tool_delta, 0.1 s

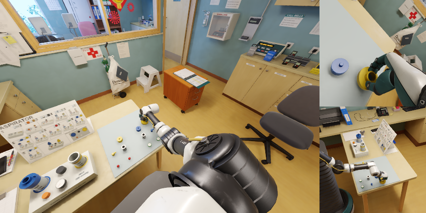R -138 754 582, 0 100 0, -78 0 62, 25, tips 15 25 124, 24 65 125, 6 66 125, -10 40 62, -21 39 56. Base. Head -43 45. Camera 1561, 0 71 70, 100 0 0

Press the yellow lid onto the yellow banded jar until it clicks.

R502500460500500504485t501515496i498492497m499492497r500500497l501500498 B500500500
